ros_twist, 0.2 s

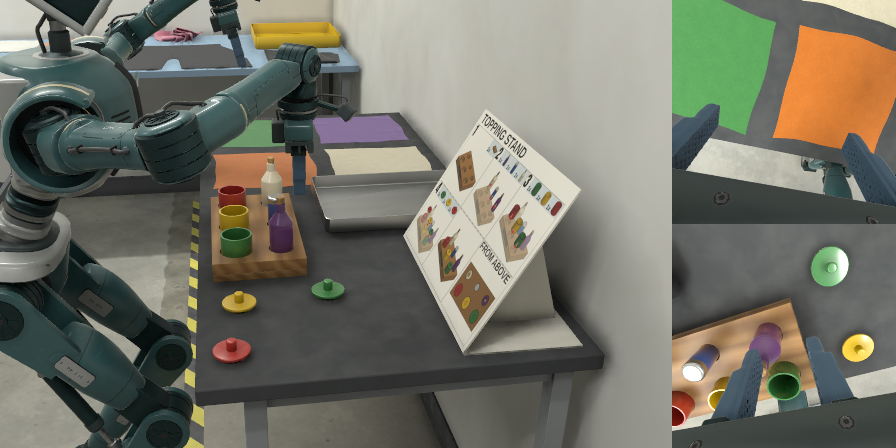R 440 -240 979, 0 1 -100, -9 -100 -1, 40. L 374 462 1056, 24 0 -97, 0 -100 0, 110. Base. Camera 304 -1444 1448, 15 90 -41, 99 -16 1

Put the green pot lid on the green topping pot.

right_twist: {linear: {x: 0.088, y: -0.201, z: -0.005}, angular: {x: 0.03, y: 0.01, z: -0.07}}
right_gripper: {position: 0.040}
left_twist: {linear: {x: 0.000, y: 0.000, z: 0.000}, angular: {x: 0.00, y: 0.00, z: 0.00}}
left_gripper: {position: 0.110}
cmd_vel: {linear: {x: 0.000, y: 0.000}, angular: {z: 0.00}}
